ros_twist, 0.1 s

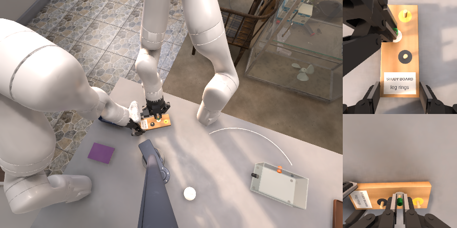R 171 -115 50, -25 9 -96, -34 -94 0, 9. L 178 -24 25, -10 -33 -94, -95 30 0, 59. Camera -111 -28 800, 32 -18 -93, -50 -87 0

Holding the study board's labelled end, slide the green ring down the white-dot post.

right_twist: {linear: {x: 0.001, y: 0.000, z: -0.025}, angular: {x: 0.00, y: 0.00, z: 0.00}}
right_gripper: {position: 0.000}
left_twist: {linear: {x: 0.000, y: 0.000, z: 0.000}, angular: {x: 0.00, y: 0.00, z: 0.00}}
left_gripper: {position: 0.050}
